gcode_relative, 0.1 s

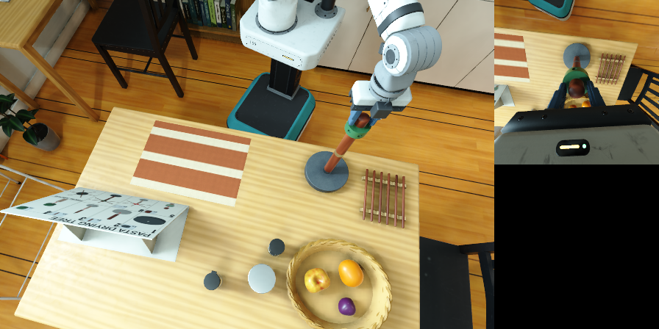R 476 440 1125, 0 0 -100, -47 88 0, 39. Base. Camera 924 383 1719, -32 -20 -93, -50 87 -2

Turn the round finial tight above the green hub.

G91 G1 X0.3 Y0.6 Z-0.7 A0.0 B0.0 C0.1 S0.4
